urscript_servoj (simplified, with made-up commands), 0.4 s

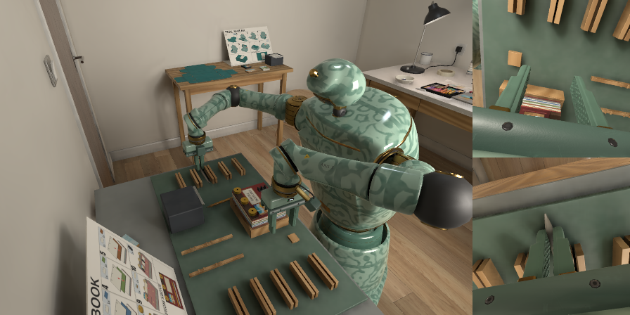R joints 111 65 -88 108 125 -110 -13, 545 -340 22, 1 0 -100, -100 -2 -1, 7. L joints 151 42 -114 121 146 -95 8, 473 169 130, 0 -1 -100, 100 -1 0, 50. Torso joints 112. Base. Camera 799 627 699, -33 -77 -54, -91 41 -2
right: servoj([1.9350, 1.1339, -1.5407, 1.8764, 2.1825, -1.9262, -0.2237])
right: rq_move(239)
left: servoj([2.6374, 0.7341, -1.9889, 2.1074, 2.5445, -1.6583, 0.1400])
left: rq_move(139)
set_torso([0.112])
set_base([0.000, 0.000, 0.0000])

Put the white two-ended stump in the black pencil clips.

right: servoj([2.0564, 1.1146, -1.5423, 1.9098, 2.3338, -2.0489, -0.1021])
right: rq_move(255)
set_base([0.000, 0.000, 0.0003])
